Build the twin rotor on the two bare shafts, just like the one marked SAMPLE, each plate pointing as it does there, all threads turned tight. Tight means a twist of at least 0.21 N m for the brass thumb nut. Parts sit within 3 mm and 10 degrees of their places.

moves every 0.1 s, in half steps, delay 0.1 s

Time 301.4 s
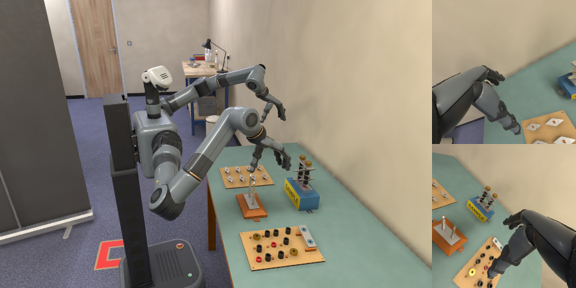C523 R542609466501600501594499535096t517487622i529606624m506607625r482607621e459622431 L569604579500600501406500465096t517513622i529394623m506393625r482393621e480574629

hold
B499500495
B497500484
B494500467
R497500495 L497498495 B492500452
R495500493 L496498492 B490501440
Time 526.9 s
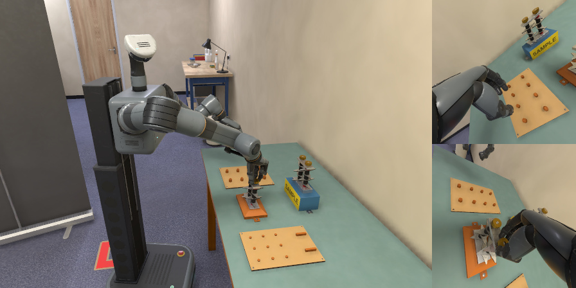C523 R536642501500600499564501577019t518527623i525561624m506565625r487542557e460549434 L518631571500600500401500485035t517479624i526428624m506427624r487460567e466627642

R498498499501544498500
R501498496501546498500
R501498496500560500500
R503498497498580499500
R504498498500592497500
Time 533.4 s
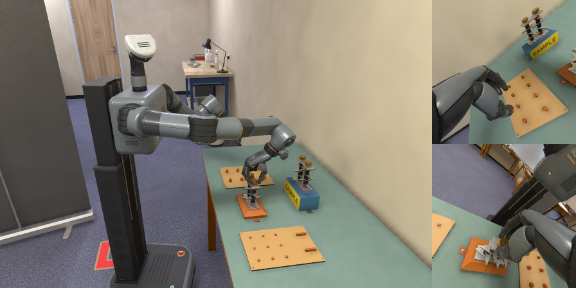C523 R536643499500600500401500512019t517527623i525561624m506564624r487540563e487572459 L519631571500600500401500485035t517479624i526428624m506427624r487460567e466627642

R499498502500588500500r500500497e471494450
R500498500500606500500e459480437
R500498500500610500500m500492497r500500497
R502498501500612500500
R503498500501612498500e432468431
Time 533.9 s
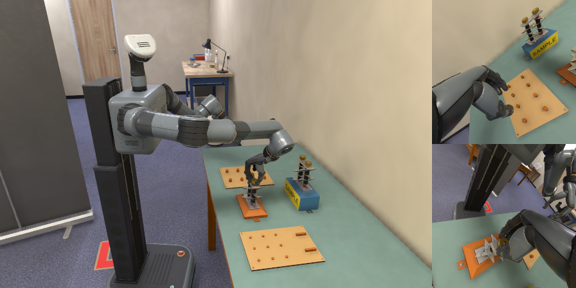C523 R536643500500600499444501583019t516527623i525561624m506565625r487540559e476568443 L518631571500600500401500485035t517479624i526428624m506427624r487460567e466627642

R503498500501610498500r500501499
R501496498500608497500e433450455
R501496498500590497500
R504498498501570498500t502512497r500501499
R504498498501562498500e479452501
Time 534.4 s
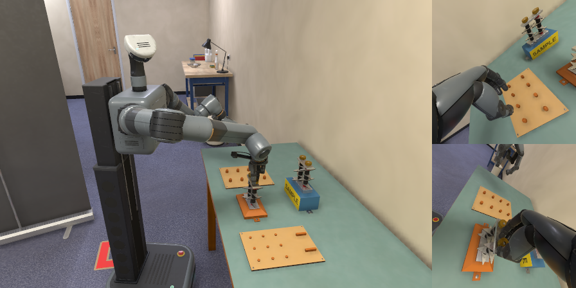C523 R536643501499600499533501594019t516527623i525561625m506565625r487541558e462557433 L518631571500600500401500485035t517479624i526428624m506427624r487460567e466627642

R504498498500558497500
R501498498500550497500
R498498499501544498500e487494494
R500498497500544500500e481530476
R501498496498544499500
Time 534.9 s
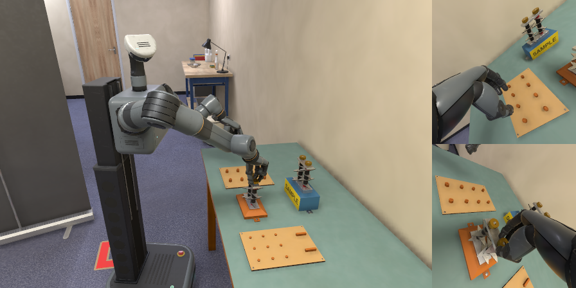C523 R536643501499600500573501568019t517527623i525561625m506564625r487542557e458552433 L519631571500600500401500485035t517479624i526428624m506427624r487460567e466627642

R501498496500552497500e485548474
R501500496500570497500
R501500496498588499500
R501500498501598498500e537522518
R501500498501606498500
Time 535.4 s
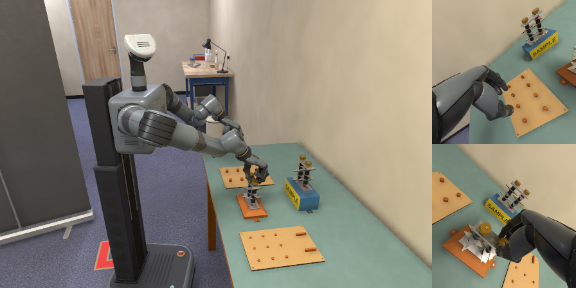C523 R536642501499600500600501509019t517527623i525561625m506564625r487542557e461562431 L518631571500600500401500485035t517479624i526428624m506427624r487460567e466626642

R500500497500610500500e569510549
R497500497500610500500
R497500497497610500500e570510566
R497500497499604502500
R497500497499566502500
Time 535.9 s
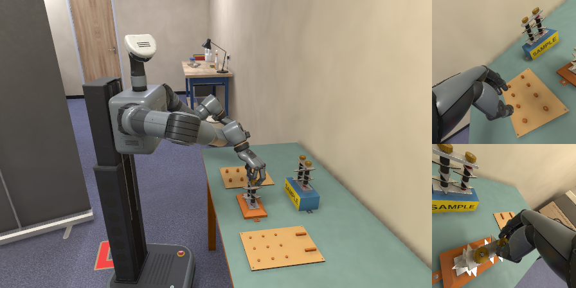C523 R537643501500600501559501419019t517527623i525560624m506563625r487542557e479566446 L518631571500600500401500485035t517479624i526428624m506427624r487460567e466627642

R497500497497524500500
hold
hold
Rt500514497i500495499r500501499
hold
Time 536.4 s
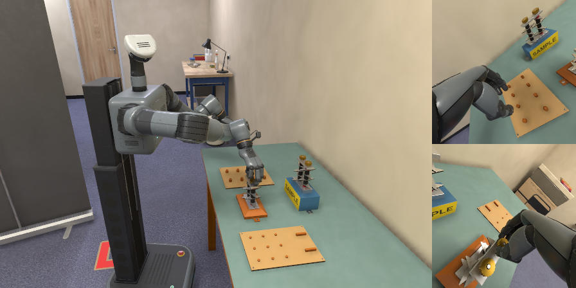C523 R536643500500600500542500409019t517526623i525560624m506563624r487542557e480566449 L518631571500600500401500485035t517479624i526428624m506427624r487460567e466627642

Rt500507499i500498500m500497499
Rt501500500i500500499m500499500r500499501
R500500497502496501500t500499500i500501500m500501500
R500500497502494501500t500499500i500502500m500502500
R498500499500494500500t500499500i500503500m500503500
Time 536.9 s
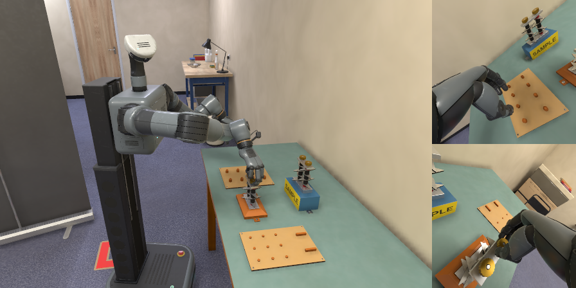C523 R537643500500600500543500410022t517524624i525561625m506564625r487542557e480566448 L518631571500600500401500485035t517479624i526428624m506427624r487460567e466627642

R498500499t500498500i500503500m500503500
R500500500500472500500t500496499i501509500m500506500r500499503
R502498501500430500500i501509500r500499505e463484459
R502498501500402500500t500499500i501507500r500498506
R500498500500392500500t499502500i500502500r500499506e430482434
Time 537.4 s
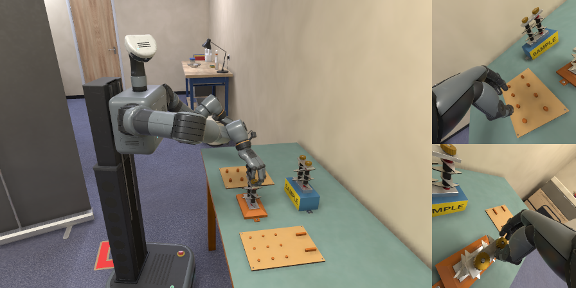C523 R537643500499600500572500431035t517520623i526571625m506570625r487540561e473564441 L519631571500600500401500485035t517479624i526428624m506427624r487460567e466627642

R500500500500390500500r500500505
R500498503501388498500i500499500
R499498502503394500500t500501500e441482467
R499498502502404501500
R499498502502412501500e485460503
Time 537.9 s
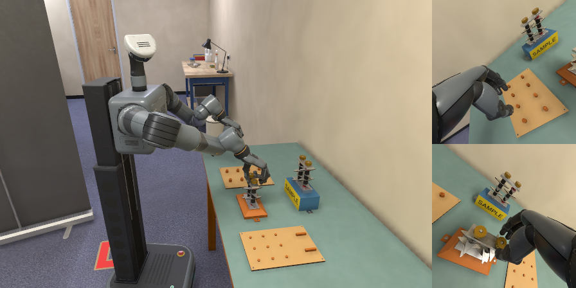C523 R536643501499600499597501524033t517522623i526571625m506571625r487540566e457559430 L518631571500600500401500485035t517479624i526428624m506427624r487460567e466627642

R502498501503428500500
R503496503503444500500
R502496501501452498500
R501496498501454498500
R498500499499450502500e513526497
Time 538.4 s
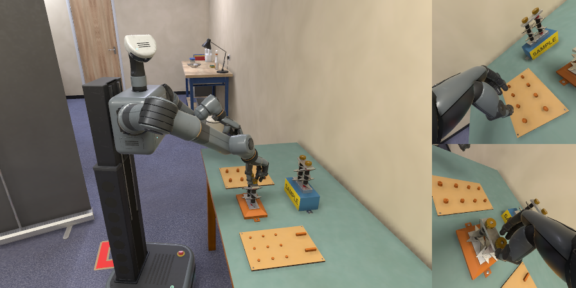C523 R536642501500600500566500575032t517522623i526571625m506571625r487540566e459550434 L518631571500600500401500485035t517479624i526428624m506427624r487460567e466627642

R497502500499442502500e511560486
R497502497500436503500e516572490
R497500497500428503500
R497500497500412500500
R497500500500398500500
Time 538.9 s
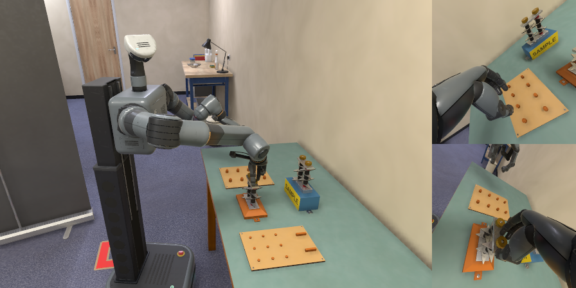C523 R536643500500600499520501598032t517522623i526571625m506571625r487540566e463564432 L518631571500600500401500485035t517479624i526428624m506427624r487460567e466627642

R497502500500392503500e568538556
R498504499499390502500
R501502498499390502500e564520576
R500502497499390502500e559508580
R498500499497390500500
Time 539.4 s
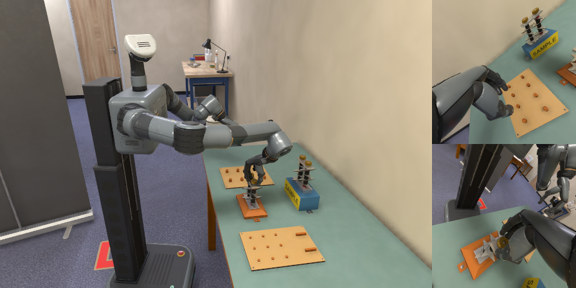C523 R536643500500600502422499562032t517522623i526571625m506571625r487540566e483574451 L519631571500600500401500485035t517479624i526428624m506427624r487460567e466627642

R500500497496400499500e536498561
R501498498496440499500
hold
hold
hold
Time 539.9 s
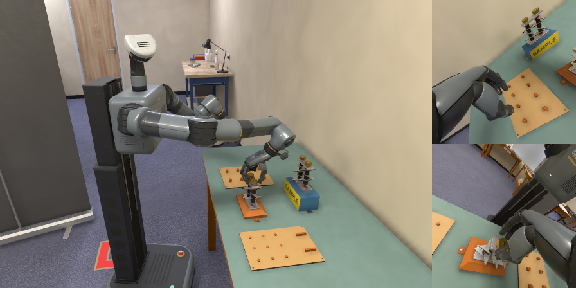C523 R536643500500600501400500509032t517522623i526571625m506571625r487540566e487573459 L518631571500600500401500485035t517479624i526428624m506427624r487460567e466627642

hold
R500500500i500499500m500499500
R500500500500502500500t500504500i500495500m500495500
R500500500500504500500
Rt500504500i500495500m500495500
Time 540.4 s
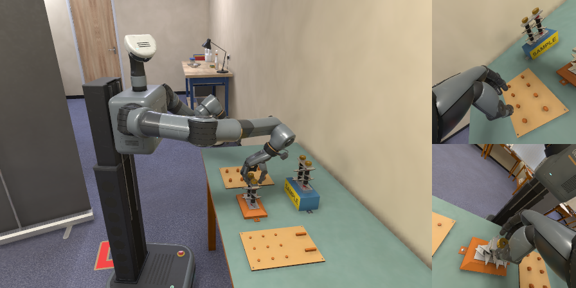C523 R536643500500600500401500510028t517524623i525569625m506568625r487540566e487573459 L518631571500600500401500485035t517479624i526428624m506427624r487460567e466627642

Rt500499500i500495500m500495500
Ri500495500m500495500
Ri499495500m500499500
Ri499495500
Rt500501500i500498500m500498499
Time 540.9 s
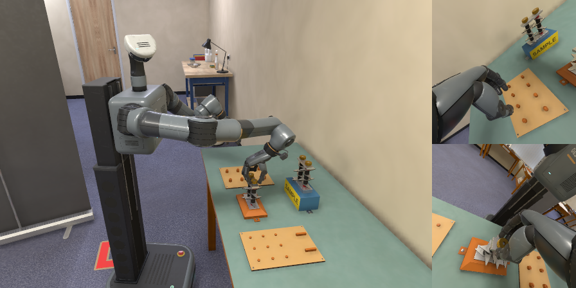C523 R536643500500600500401500511023t517523624i525562625m506564625r487540566e487573459 L518631571500600500401500485035t517479624i526428624m506427624r487460567e466627642

Rt501506499i500498499m500496499
Rt501509498i500497498m500494498r500500497
Rt501509498i500496498
R500500500500508500500m500494498r500500497
R500500500500546500500i500496499r500500497
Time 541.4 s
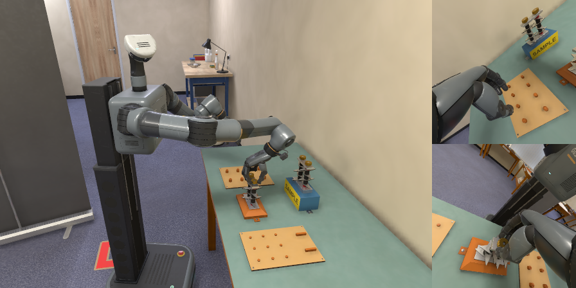C523 R536643499500600500401500513020t517526623i525561624m506563625r487540564e487574459 L518631571500600500401500485035t517479624i526428624m506427624r487460567e466627642

R500500500500588500500r500500497
R500498500500606500500t500509499i500496499r500500497e460488436
R500498500500610500500t500510498i500495499m500493498r500500497
R502498501500612500500t501511498m500492497e436476426
R503498500501610498500t502512497i500494498r500501497
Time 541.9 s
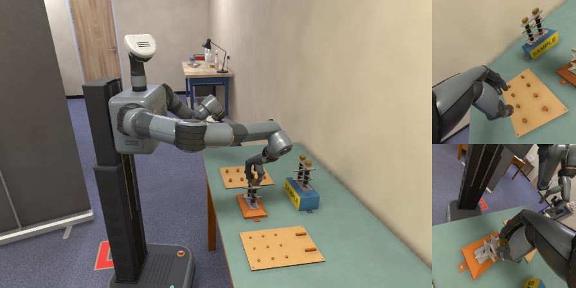C523 R536643501500600499453501588020t516526623i525560625m506564625r487540559e475570442 L518631571500600500401500485035t517479624i526428624m506427624r487460567e466627642

R503498500501610498500e432464441
R503498497501608498500m500491496
R501498496501590498500t501511497r500501499e447454469
R501498498501570498500
R504498498500564497500e477448499
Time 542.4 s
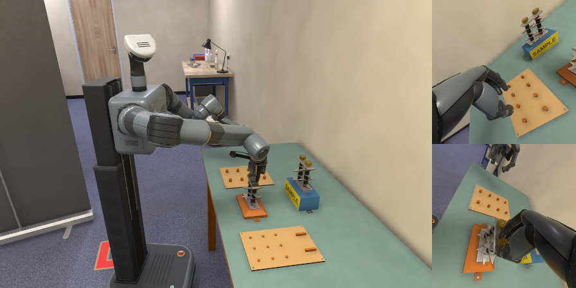C523 R536643501499600500538501592019t517526623i525560624m506563625r487542557e461560432 L518631571500600500401500485035t517479624i526428624m506427624r487460567e466626642

R504498498500560497500
R501498498500556497500e483480496
R500498497500554500500
R500498497500552500500
R501498496500556497500
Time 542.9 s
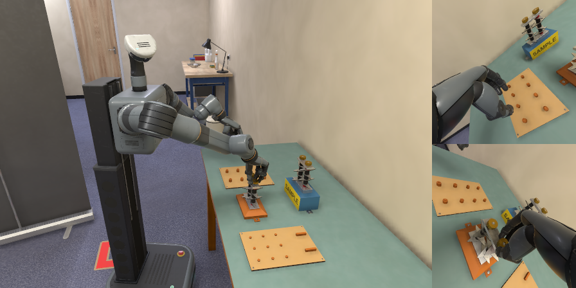C523 R536643501499600500580501560019t517526623i525560624m506563625r487542557e457556431 L518631571500600500401500485035t517479624i526428624m506427624r487460567e466627642

R501500496500572497500
R500500497500588497500
R501500498500598497500
R501500498501606498500
R498500499500608500500e567512545
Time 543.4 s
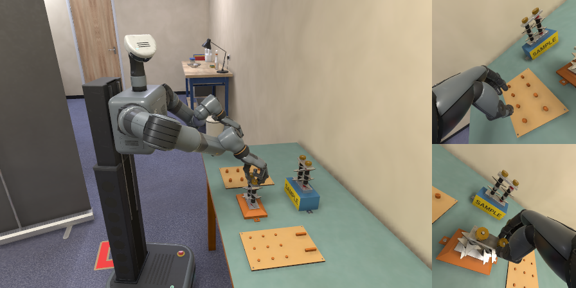C523 R537643501500600501598500481019t517526623i525560624m506563625r487542557e464564432 L518631571500600500401500485035t517479624i526428624m506427624r487460567e466627642

R497500497500610500500
R497500497500610500500
R497500497499606502500e563518565
R497500497496572502500i500496499m500493497r500501500
R497498497497528500500
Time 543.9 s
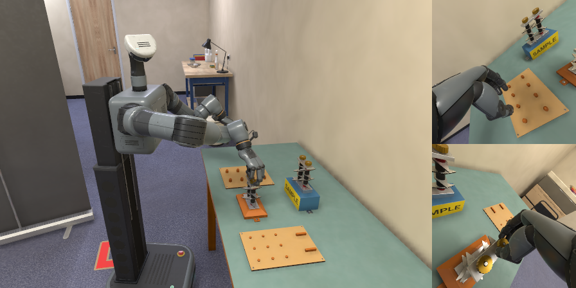C523 R537643500500600500544500410019t517525623i525560624m506562624r486542557e480568447 L519631571500600500401500485035t517479624i526428624m506427624r487460567e466626642

Rt500511498i500497500
Rt500508499i500498500m500495498
Rt500510498i500497499m500494498
Rt500512497
R501500498t500507499i500498500m500496499
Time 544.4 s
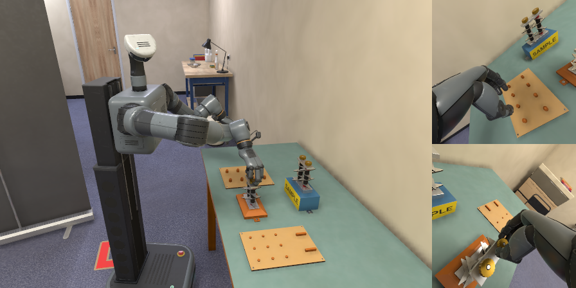C523 R536643500500600500542500409020t516525623i525560624m506562625r486543557e480569448 L519631571500600500401500485035t517479624i526428624m506427624r487460567e466626642

R501500498500498500500t500501500i500500501m500499500
R498500499500496500500t500499500i500501500m500501500
R498500499500496500500t500498500i500502500m500502500
R498500499500496500500t500498499i500503499m500502499
R500500500500496500500t500498500i500503500m500503500
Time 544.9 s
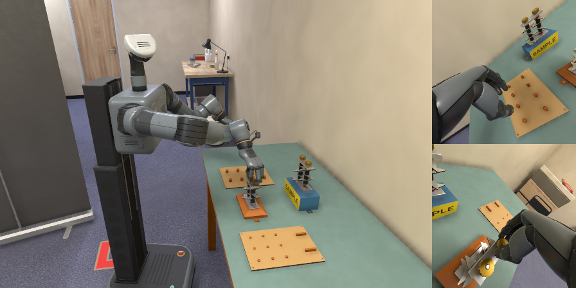C523 R536643500500600500544500410025t517522624i525563625m506564625r486543557e480568447 L518631571500600500401500485035t517479624i526428624m506427624r487460567e466626642

R500500500500476500500t500496500i501509500m500507500r500499503
R502500501500434500500t500497500i501510500m500506500r500498506
R502498501500402500500t501500500i501507500r500497507e443478443
R500498500500392500500t500503500i500502500r500499506
R500498500500390500500i500499500r500500504
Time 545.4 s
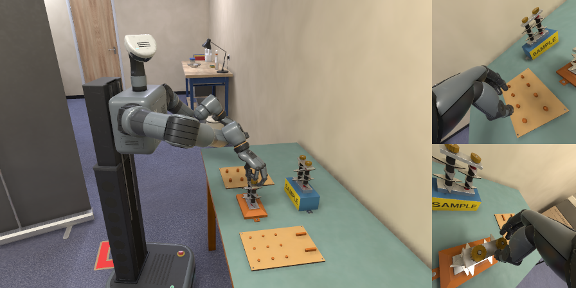C523 R537643501500600500589500455035t517520623i526572625m506571625r487540564e469565437 L518631571500600500401500485035t517479624i526428624m506427624r487460567e466627642

R499498502502390501500r500500503e430482453
R499498502502396501500
R499498502503404500500e460472482
R500500500503410500500
R502496501503426500500e498462509
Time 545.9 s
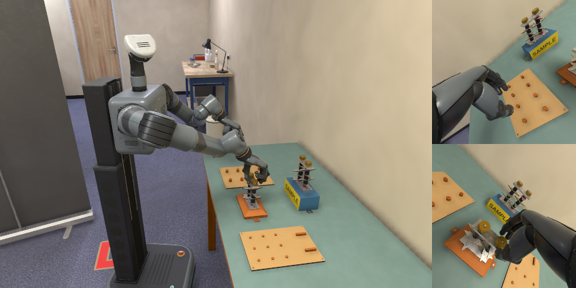C523 R536643501499600499589501546033t517522624i526571625m506571625r487540567e457559429 L518631571500600500401500485035t517479624i526428624m506427624r487460567e466627642

R502496501503442500500
R502498501500450500500
R503500500500452500500e514492511
R500500500500448500500
R496500499500442500500
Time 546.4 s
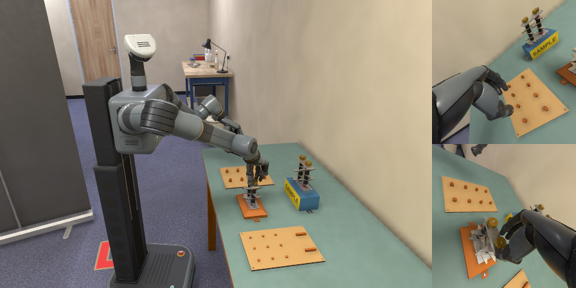C523 R536643501500600500555500584033t517522624i526571625m506571625r487540567e460554432 L518631571500600500401500485035t517479624i526428624m506427624r487460567e466627642

R496498499499438502500
R497500500500434503500
R497502500500416503500
R498502499500398500500e559544538
R498502499500392500500
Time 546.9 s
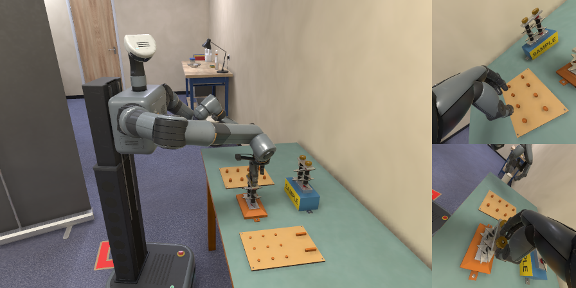C523 R536643500501600500484500599033t517522624i526571625m506571625r487540567e469566437 L518631571500600500401500485035t517479624i526428624m506427624r487460567e466627642

R498502499499390502500e570534566
R497502497497390503500
R500500497499390502500e557520576
R500502497497390500500
R500500497497398500500e537506562
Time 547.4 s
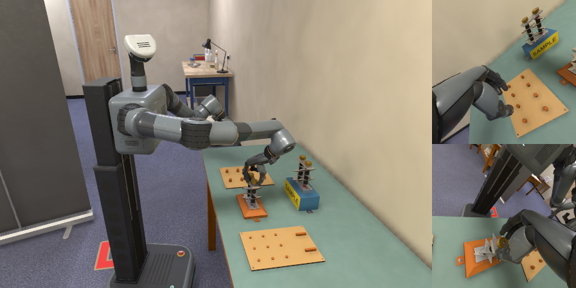C523 R536643500501600502407500537033t517522624i526571625m506571625r487540567e485573455 L519631571500600500401500485035t517479624i526428624m506427624r487460567e466627642

R500500497497436500500
hold
hold
R500500497497500500500
R500500500
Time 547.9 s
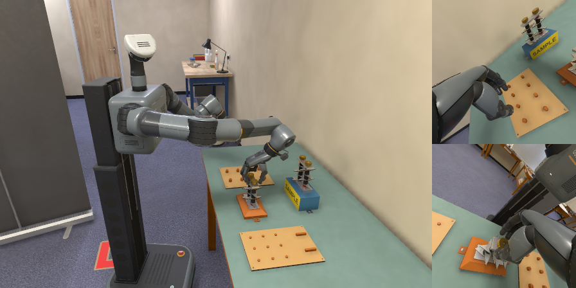C523 R536643499500600501400500509033t517522624i526571625m506571625r487540567e487573459 L518631571500600500401500485035t517479624i526428624m506427624r487460567e466626642

Rt500503500i500496500m500497500
R500500500500502500500t500505500i499494500m500495500
R500500500500504500500m500495500
Rt500499500i499494500m500495500
R498500499t500499500i499494500m500495500
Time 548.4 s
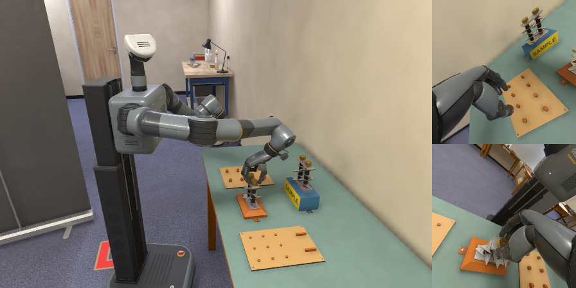C523 R536643499500600500401500511024t517525624i525565625m506566625r487540567e487573459 L519631571500600500401500485035t517479624i526428624m506427624r487460567e466626642

Ri499494500m500498500
Ri499494500m500501500
Rt500503499i500498499m500498499
Rt501508498i500497498m500496498r500500499
Rt501509498i500496498m500495498r500500497
Rt501509499
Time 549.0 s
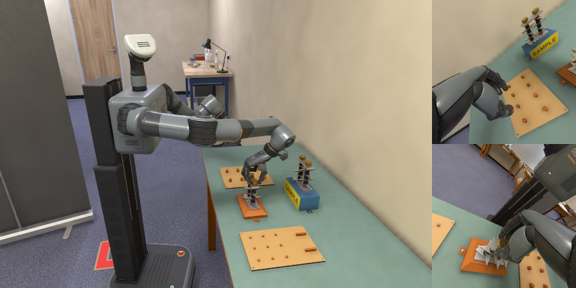C523 R536643499500600500401500511021t517525623i525560625m506564624r487540566e487573459 L518631571500600500401500485035t517479624i526428624m506427624r487460567e466626642

Rt501509499i500495499m500495499r500500497
R500498500500508500500r500500497
R500500503498546499500r500500497
R500500503498588499500r500500497e474494453
R500498500500606500500
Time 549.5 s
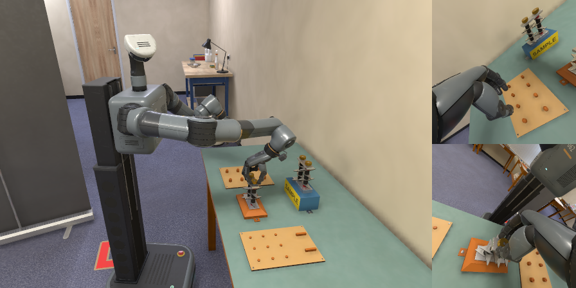C523 R536643500500600499406501534020t517526624i525560625m506564625r487540561e484573454 L518631571500600500401500485035t517479624i526428624m506427624r487460567e466627642

R502498501501610498500t501510497i500494498m500494497r500501497e446480427
R502498501501610498500t501512497m500493497
R503498500501612498500i499493498m500492497r500501498e434468432
R501498498501612498500r500501498
R501496498501608498500e436454455
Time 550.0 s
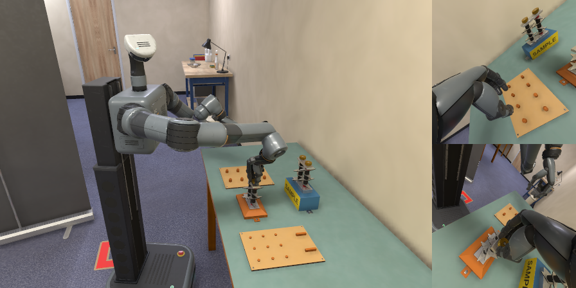C523 R536643501500600499482501598019t516527623i525560625m506564625r487541558e468565436 L518631571500600500401500485035t517479624i526428624m506427624r487460567e466627642

R503498497501588498500r500501499
R503498497501570498500
R504498498500562497500e477450499
R504498498500558497500
R501498498501552498500
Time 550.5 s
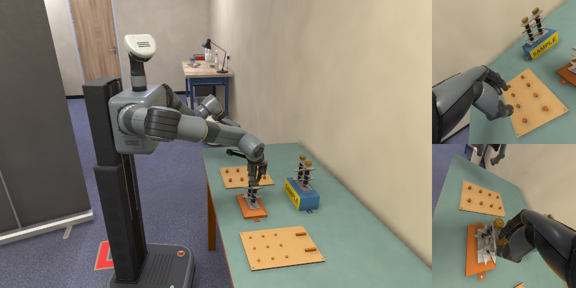C523 R536643501499600499554501584019t517527623i525560625m506564625r486542556e460553433 L518631571500600500401500485035t517479624i526428624m506427624r487460567e466627642

R500498497501548498500e485496493
R500498497498548499500
R501498496498550499500
R501498496498560499500
R501498496500578497500
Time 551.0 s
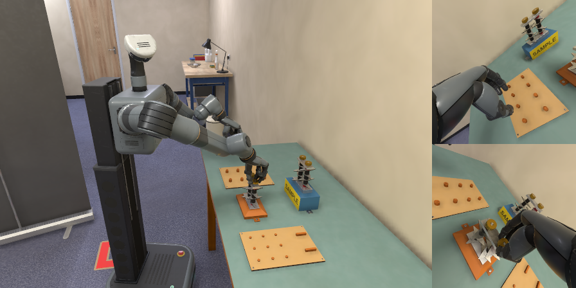C523 R536643501499600500586501550019t517527623i525560625m506564625r486542556e457557430 L518631571500600500401500485035t517479624i526428624m506427624r487460567e466627642

R503498497500592497500
R501498498501602498500e545518524
R500500500501608498500
R498500499498610499500e572510554
R497500497499610502500
